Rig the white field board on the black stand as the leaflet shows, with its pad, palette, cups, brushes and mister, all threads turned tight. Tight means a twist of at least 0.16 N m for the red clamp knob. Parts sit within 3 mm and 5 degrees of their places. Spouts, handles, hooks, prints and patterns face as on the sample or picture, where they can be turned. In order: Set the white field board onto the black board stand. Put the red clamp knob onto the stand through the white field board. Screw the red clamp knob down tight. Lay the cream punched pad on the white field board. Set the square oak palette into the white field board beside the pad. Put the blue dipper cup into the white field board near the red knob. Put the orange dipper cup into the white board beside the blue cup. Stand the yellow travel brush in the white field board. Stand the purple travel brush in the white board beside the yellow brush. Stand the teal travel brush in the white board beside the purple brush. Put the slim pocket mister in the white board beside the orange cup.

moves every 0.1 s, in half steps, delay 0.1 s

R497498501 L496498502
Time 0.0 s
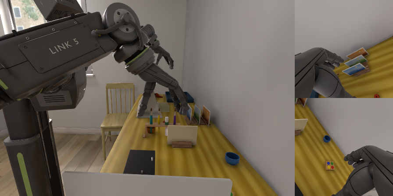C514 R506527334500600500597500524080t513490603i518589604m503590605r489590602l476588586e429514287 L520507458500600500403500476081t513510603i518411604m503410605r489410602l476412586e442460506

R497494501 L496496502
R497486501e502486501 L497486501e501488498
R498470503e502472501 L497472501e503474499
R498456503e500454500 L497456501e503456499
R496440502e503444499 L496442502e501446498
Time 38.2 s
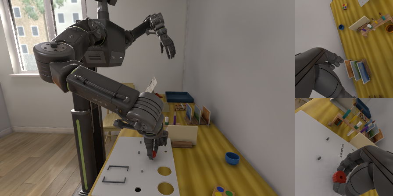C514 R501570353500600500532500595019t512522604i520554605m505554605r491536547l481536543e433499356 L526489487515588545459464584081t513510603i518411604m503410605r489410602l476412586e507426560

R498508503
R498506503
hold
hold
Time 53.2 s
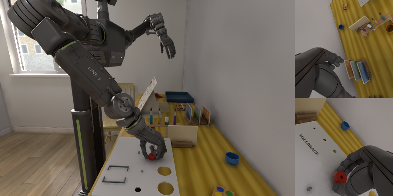C514 R501573354500600500599500511021t513521605i520555606m505555606r491534555l482532549e432471349 L526489487515588545459464584081t513510603i518411604m503410605r489410602l476412586e507426560

Rt501517495i499492497m500492497l501500498
Rr500500498l501500498
Ri499491498r500500498l501501498
R499498504500502500500r500500498l500500498
R498498506500512500500r500500498l500500498
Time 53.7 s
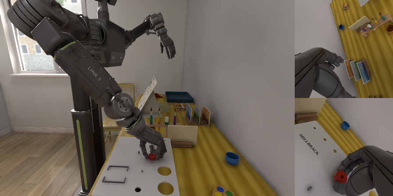C514 R501573354500600500599500511019t513523604i520555605m505555605r492534553l483533547e431471349 L526489486515588545459464584081t513510603i518411604m503410605r489410602l476412586e507426560

R498498503500526500500
R497498501500536500500t502516495i499493498r500500498l500501498
R497496501500542500500
R497496501499568502500
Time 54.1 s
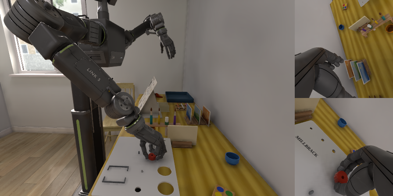C514 R501573354500600500600500500019t511523604i520554605m505555605r492534550l482533545e428474350 L526489486515588545459464584081t513510603i518411604m503410605r489410602l476412586e507426560

R500496500498600499500t505515496m500492497r500501498l500501499
R500496500498628499500
R500496500498644496500
R499496502498650496500
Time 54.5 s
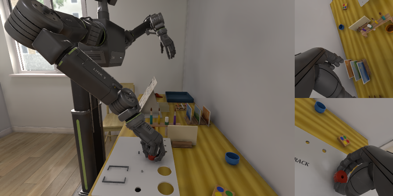C514 R501573354499600501590502456019t512523604i521554605m505555605r492535548l482535543e428477350 L526489487515588545459464584081t513510603i518411604m503410605r489410602l476412586e507426560

R499496502497652498500r500501499e588538513
R498496503497648501500
R498498506499640502500e608518522
R498500506499636502500e628486528
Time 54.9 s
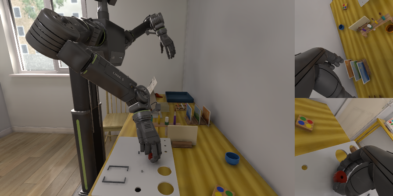C514 R501573354501600501529501404019t513522604i521554605m505554605r492536547l482535543e439483351 L526489487515588545459464584081t513510603i518411604m503410605r489410602l476412586e507426560

R498498503498638503500e638462535
R499494502496644502500i498491497e635456543
R500494500496650502500e612470544
R500494500496634502500t501509498i498494499m500495499e584480540
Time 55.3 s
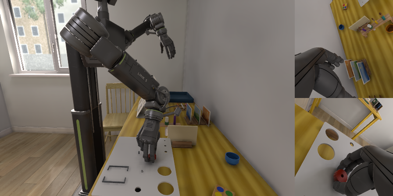C514 R501573354501600501455502411018t514524604i521555605m505555605r492536547l482535543e459479356 L526489487515588545459464584081t513510603i518411604m503410605r489410602l476412586e507426560

Rt500502500i500499500m500499500
R500496500499538502500t500500499i500501500m500501500
Rt500499500i500502500m500502500
R499496502500482500500t501499500i500503500m500502500
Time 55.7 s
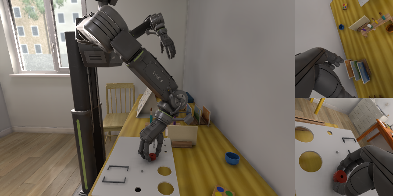C514 R501573354500600500414500449021t513522604i521555606m505556606r492536547l482535543e469477360 L526489487515588545459464584081t513510603i518411604m503410605r489410602l476412586e507426560

R499496502500440500500t501498500i500503500m500503500
R499498502500398500500t501498500i500503500m500503500e485474487
R498500503500370500500t500498500e455484474
R497500505500358500500t500499500i500502500r500499501l500500501e425498464
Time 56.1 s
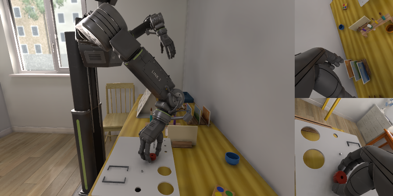C514 R502573354500600500429500429027t514520604i521559606m505559606r492536547l482535543e467475360 L526489487515588545459464584081t513510603i518411604m503410605r489410602l476412586e507426560

R497498505500354500500t499499500r500499504l501498502e389520457
R499498504501352498500i499500500r500499503l500499504e369524458
R499496502499352497500r500499505l500499503e362522465
R498494499498352496500r500499504
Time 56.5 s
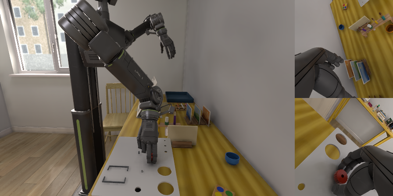C514 R501573354499600501501501400029t513519604i521561606m505560606r492535550l482533545e453476353 L526489487515588545459464584081t513510603i518411604m503410605r489410602l476412586e507426560

R498494499497352498500r500499504l500500501
R497494501497352498500t500504500i500495500m500495500l500500503
R496496502498352499500t500505500i500494500m500494500
R494496501499368497500i500494500m500494500
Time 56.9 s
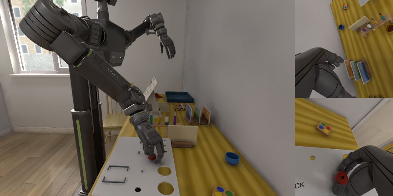C514 R502573354499600500573501432027t513519604i520559606m505559606r492534555l482533548e435476350 L526489487515588545459464584081t513510603i518411604m503410605r489410602l476412586e507426560

R496496499499410497500t500502500i500494500m500499499
Ri500498500m500497499
R498496499501482498500t499508498i499495498m500494498r500500499l501500499
Rt500514496i498493497m500491497r500500497l501500498
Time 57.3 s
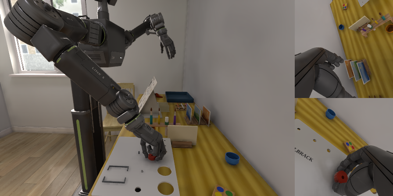C514 R501573354500600499599500483021t514521605i520555606m505556606r492533555l482533550e428474350 L526489486515588545459464584081t513510603i518411604m503410605r489410602l476412586e507426560

Rt499513497i499494498m500493498
Rm500494497r500500497l500500498
Rt499513496i499493498m500493497l500500498
R497498501500518500500t499516495i499492497m499491496r500500498
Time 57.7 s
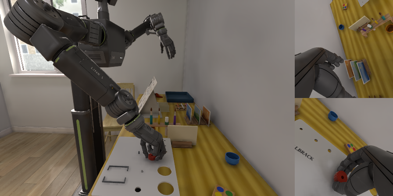C514 R501573354500600500599500485019t514523605i520554605m505555606r492533552l482533547e428474350 L526489487515588545459464584081t513510603i518411604m503410605r489410602l476412586e507426560

R497498501500560500500r500500498l500501498
R499496502500604500500r500500498
R500496500498634499500t499515495r500500498l500501498
R498496499498646499500
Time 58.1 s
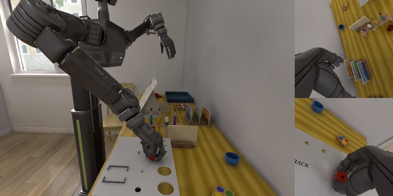C514 R502573354499600501588501453018t514523604i521553605m505555605r492533550l482534545e429475350 L526489487515588545459464584081t513510603i518411604m503410605r489410602l476412586e507426560

R497496501497648498500
R497496501498650499500m500492497r500501499l500501499
R496496502497650501500e600530524
R495498504499652502500e621504531
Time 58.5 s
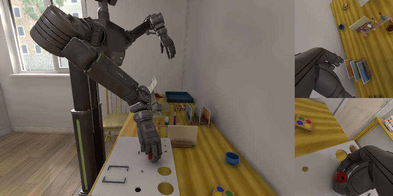C514 R502573354501600501526501403018t513522604i521552605m505554605r492534548l482535543e440480351 L526489487515588545459464584081t513510603i518411604m503410605r489410602l476412586e507426560

R495496504499650502500e631480538
R495494504498650503500r499501499e628466543
R496494502498652503500e610470545
R496494502499632502500t499509498i499496499m500495498e582480539
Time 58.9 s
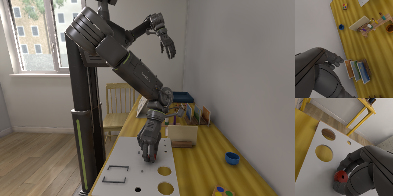C514 R502573354501600501446501416018t514523604i521553605m505555605r492535547l482535543e459479356 L526489486515588545459464584081t513510603i518411604m503410605r489410602l476412586e507425560

R498492503t499502500i500499500m500499500r501499501
R498492503498538499500t499500500i500501500m500501500
Rt500499500i500502500m500502500
R498496503500484500500t500499500i500502500m500502500
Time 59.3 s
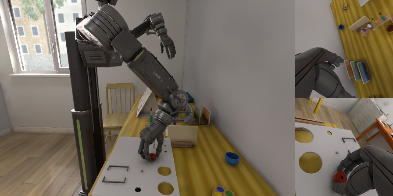C514 R501573354500600500414500449022t514521605i521555605m505556606r492534548l482535543e468477360 L526489486515588545459464584081t513510603i518411604m503410605r489410602l476412586e507425560

R499498502500440500500t500498500i500502500m500503500
R499500502500398500500t499497500i500502500m500503500e480478487
R499500502500368500500i500502500e455486474
R498500503500358500500t500499500i500502500m500502500r500500501l500500501e425500464
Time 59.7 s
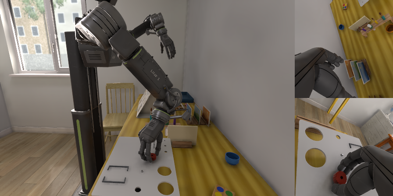C514 R501573353500600500436500423027t513518605i521557605m505559606r492534548l482535543e467475360 L526489487515588545459464584081t513510603i518411604m503410605r489410602l476412586e507425560

R498498506500354500500i499502500l500498504e389522457
R498496506500352500500t499500500r499500504l500499503e369524458
R499496502498352499500i499501500l500498504e362520465
R500494500498352496500l501499503
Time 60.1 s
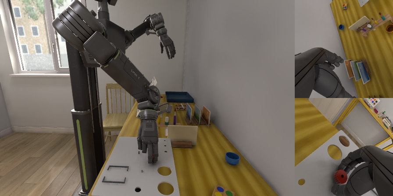C514 R501573354499600501511501401030t513518605i520560605m505561606r492534551l482534546e453476353 L526489487515588545459464584081t513510603i518411604m503410605r489410602l476412586e507426560

R498494499498352496500r500500502
R497494501498350499500t500505500i500496500m500495500r500500503l500500502
R494496501498350499500t500506500m500494500r500500503
R494496501498368499500i500496500m500494500l500500501
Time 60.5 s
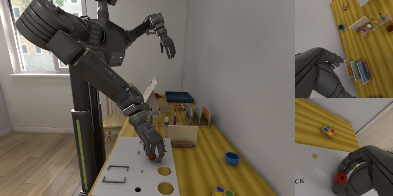C514 R502573354499600500580501439025t513520605i520558605m505558606r492534554l482533550e434476350 L526489487515588545459464584081t513510603i518411604m503410605r489410602l476412586e507426560

R496496499499410497500t500500499i500496500m500494500
R498494499501452496500t500499500i500495500m500499499
Rt500505499i499499499m500497498
Rt501513497i499497498m500495497r500500498l500500498
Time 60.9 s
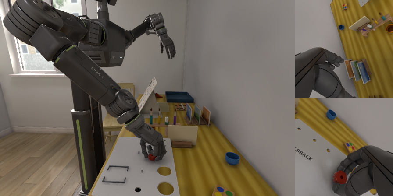C514 R502573354500600499599500484022t513521605i520555606m505555606r492534555l482533550e428474350 L526489486515588545459464584081t513510603i518411604m503410605r489410602l476412586e507426560

Rt501515497i499496499m500494498l501500498
Rt500512497i499495499r500500497
R499498502500518500500l501500498
R499498502500560500500r500500498
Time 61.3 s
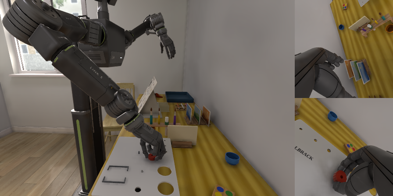C514 R501573354500600500599500485019t513523604i520555605m505555606r492534553l483533548e427474350 L526489487515588545459464584081t513510603i518411604m503410605r489410602l476412586e507426560

R499498502500604500500r500500498l500500498
R499496502500632500500t501512497m500493498r500500498l500500498
R499498502498646499500t501514496i499494498m500493497r500500498
R499498502498650499500t502516495i499493498m500492497r500500498l500500498
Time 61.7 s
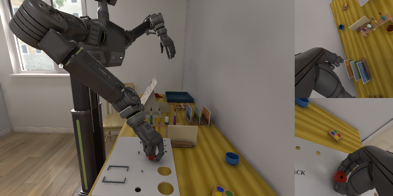C514 R501573354500600501577501436019t512523605i520555605m505555606r492534551l482533546e430476350 L526489487515588545459464584081t513510603i518411604m503410605r489410602l476412586e507426560

R499498502497650501500t502517495r500501498e599534518
R498498503499650502500l500501499
R497498505499652502500r500501499l500501499e620504530
R497498505499652502500e636476538
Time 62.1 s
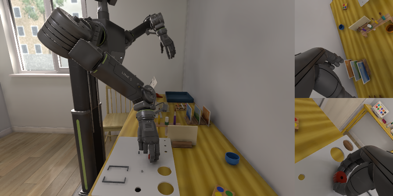C514 R501573354501600501505501400019t512522605i520554605m505554605r492534548l482534544e444481352 L526489487515588545459464584081t513510603i518411604m503410605r489410602l476412586e507426560

R498496503499652502500e632464543
R500494500498652503500r499501499l500501499e616470547
R500494500499634502500t501509498i499495499m500495499r500501499e584484540
Rt500502500i500499500m500499500r500499500l500500501
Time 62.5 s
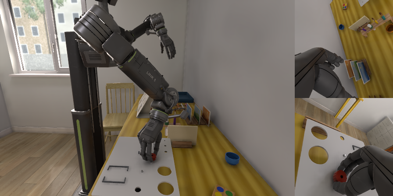C514 R501573354500600500430501429019t513523604i520555605m505554605r492535548l482535543e463478358 L526489487515588545459464584081t513510603i518411604m503410605r489410602l476412586e507426560

R499496502498538499500t499500500i500501500m500501500r500499501l500499501
R499498502500508500500t500499500i500502500m500502500
R499498502500482500500t501499500i500503500
R499498502499440502500t501498500i500503500m500503500
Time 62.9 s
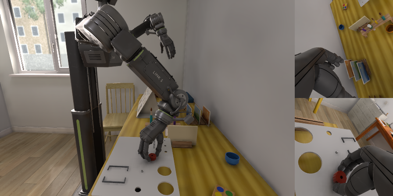C514 R501573354500600500414500449023t512521605i520557605m505557606r492534548l481534544e469477361 L526489487515588545459464584081t513510603i518411604m503410605r489410602l476412586e507425560

R499498502499398502500t500497500m500503500e480476487
R498498503500370500500e455484474
R497498505500358500500i500501500m500502500r500500501l501500501e424498463
R497500505500354500500m500501499r500499502e394518457
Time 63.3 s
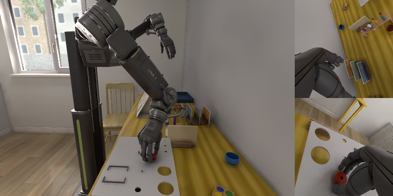C514 R501573353500600500452500412028t513518605i520559605m505560606r492534548l481534544e466474359 L526489487515588545459464584081t513510603i518411604m503410605r489410602l476412586e507425560

R499498504501352498500r500500505l501499504e369526458
R501496503499352497500r500500504l500499504e359526466
R500494500498352496500r500499503l500499502
R498492499497352498500r500500502l500500501
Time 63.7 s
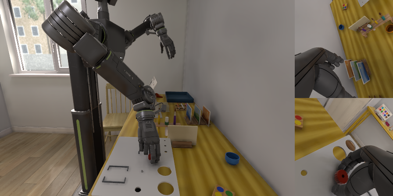C514 R502573354499600501530501405029t513518605i520560605m505560605r492534553l482533548e448477352 L526489487515588545459464584081t513510603i518411604m503410605r489410602l476412586e507426560

R497494498497350498500t500506499i500496500m500496500r500500502l500500502
R496496502498350499500i500495500
R494496501499368497500t500506500i500495500m500496500
R496496499499410497500t500499500i500495500m500495500
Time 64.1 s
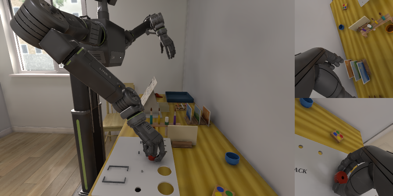C514 R502573354499600500590501457022t513522604i520556605m505557605r492533555l482533550e431476350 L526489487515588545459464584081t513510603i518411604m503410605r489410602l476412586e507426560

Ri500495500m499500500
R498496499t500506498i499497499m500499499
R497496501501494498500t500514497i498495498m500496498r500500498l501500498
Ri498494498m500495498
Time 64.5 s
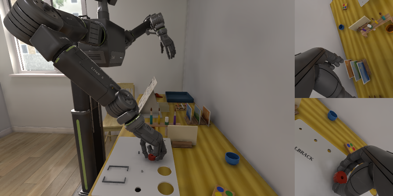C514 R501573354500600499599500485021t513522604i520555606m505556605r492533555l482533550e428474350 L526489487515588545459464584081t513510603i518411604m503410605r489410602l476412586e507426560

Ri499493498r500500497
Rt500512497i499492498m500494498l501500498
R500498500500518500500t500515495i499491497m500493497r500500498
R500498500500560500500r500500498l500500498
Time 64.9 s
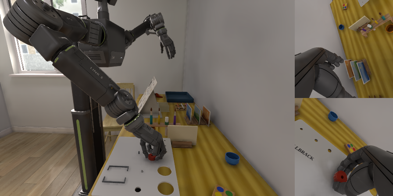C514 R501573354500600500599500485019t514523604i520555606m505556605r492533552l483533547e428474350 L526489487515588545459464584081t513510603i518411604m503410605r489410602l476412586e507426560

R500498500500604500500r500500498l500500498
R500496500498634499500t500513496i498493498m500494498r500500498
R500496500498646499500t500514496r500500498l500501498
R497496501498650499500t500516495r500501498
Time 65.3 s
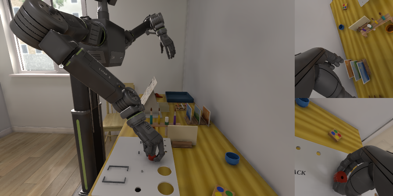C514 R502573354500600501577500436019t513523604i520554605m506555604r492533550l482533545e431476350 L526489487515588545459464584081t513510603i518411604m503410605r489410602l476412586e507426560

R497496501498650499500i499493498
R496498502499652502500l500501499e603530523
R495500504499652502500e624500531
R495498504499652502500t502516495m499494498r499501499e640474539
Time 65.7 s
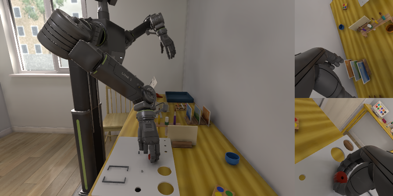C514 R502573354501600501505501400019t512523604i520553605m506555604r492534548l482534543e444482352 L526489487515588545459464584081t513510603i518411604m503410605r489410602l476412586e507426560

R496494502498650503500e634464544
R497494501498650503500e610472545
R499494502499632502500t500509498i499495499m500496499e584484540
Rt499502500i500499500m501500500
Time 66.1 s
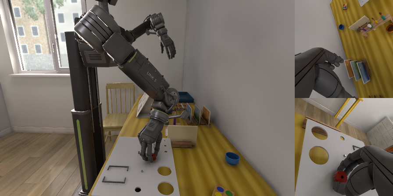C514 R501573354500600500430500429019t514523604i520554605m505555604r491535547l482535543e463478358 L527489487515588545459464584081t513510603i518411604m503410605r489410602l476412586e507425560

R498496503500538500500t499500500i500501500m500501500
R498496503t500499500i500502500m500502500
R498496503500482500500t500499500i500503500m500502500
R499498502500440500500t500499500i500503500m500503500
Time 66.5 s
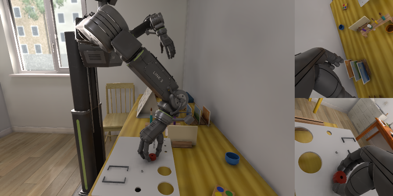C514 R501573354500600500414500449023t513521604i521556605m505557605r491535547l482535543e469477361 L526489487515588545459464584081t513510603i518411604m503410605r489410602l476412586e507425560

R499498502498398499500t500498500m500502500e485476487
R499500502500370500500t500499499e455484474
R497498505500358500500i500502500r500500501l500500501e425500464
R497498505500354500500t500499500r501498503l501498502e389520457
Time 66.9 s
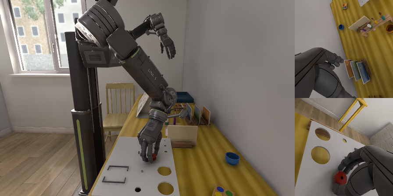C514 R501573353500600500452500412027t513519604i521559606m506560605r491535547l482535543e466474359 L526489487515588545459464584081t513510603i518411604m503410605r489410602l476412586e507426560

R498498506500352500500r500499505l500499504e371528459
R501496503498352499500m500501500e362522465
R500494500498352496500i499500500r500500502l500500502
R499494497498352496500r500500502l500500501
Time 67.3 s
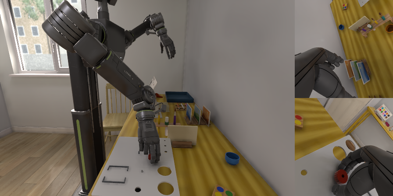C514 R501573354499600501531501405029t513518604i521560606m506560605r492534552l482533547e448477352 L526489487515588545459464584081t513510603i518411604m503410605r489410602l476412586e507426560

R497494501498352496500t500504500i500495500m500496500r500500503l501499503
R494496501498350499500i500494500
R493498500498368499500t500504500i500494500m500496500
R494496498499410497500t500504500i500494500m500495500
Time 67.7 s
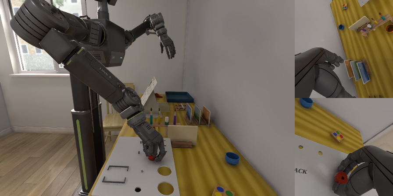C514 R502573354499600500590501457023t513521604i520556606m506557605r492534555l482532550e431475350 L526489487515588545459464584081t513510603i518411604m503410605r489410602l476412586e507426560

Rt500501500i500498499m500499500
Rt500507498i499495498m500497498r500500499l500501499
R499496502t500511497i499494498m500496498r500500497l500500498
R499496502500498500500
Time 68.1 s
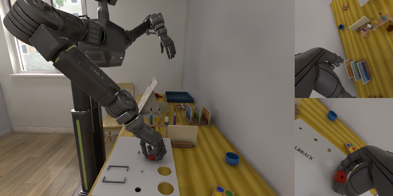C514 R501573354500600500599500485020t514522604i520555605m505556605r492534555l482533549e428474350 L526489486515588545459464584081t513510603i518411604m503410605r489410602l476412586e507426560

Ri499492498m500495498l501500498
Rr500500498l501501498
Rr500500498
Rr500500498l500500498
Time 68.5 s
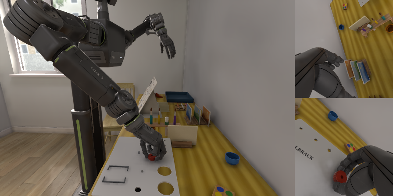C514 R501573354500600500599500485019t513523604i521554605m506555605r492534551l483533546e428474350 L526489487515588545459464584081t513510603i518411604m503410605r489410602l476412586e507426560

hold
R499496502500504500500t500511497r500500498l500500498
R499498502500538500500
R499498502500582500500
R499496502498620499500i498493498m499496499r500501499l500501499
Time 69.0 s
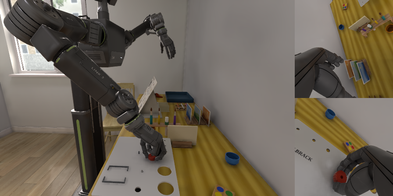C514 R501573354499600500597501476019t513523604i521554605m506555604r492534549l482533544e428474350 L526489487515588545459464584081t513510603i518411604m503410605r489410602l476412586e507426560

R499496502499640497500m499495499r500501499
R499496502498648499500t501513497i498492498
R497496501498650499500t502515496m500494498r500501499l500501499
R496496502497652501500t502517495
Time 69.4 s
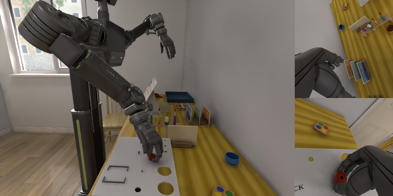C514 R502573354500600501554501416019t512522604i520553605m505554605r492534548l482534543e435478350 L526489487515588545459464584081t513510603i518411604m503410605r489410602l476412586e507426560

R497498505499652502500e612518527
R497498505499652502500r499501499e629488534
R497496505499650502500e636468541
R497494501498652503500i498490497e624466545
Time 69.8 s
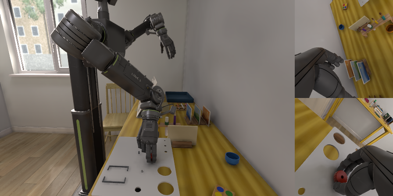C514 R501573354501600501474501403018t513523604i520554606m505555605r491536547l482535543e451482354 L526489487515588545459464584081t513510603i518411604m503410605r489410602l476412586e507425560

R499494502498648503500t501513496i498491497e602478545
R499494502499610502500t500506499i499496499m500498499
R501494503498558499500t499500500i500501500m500501500
Ri500502500m500502500
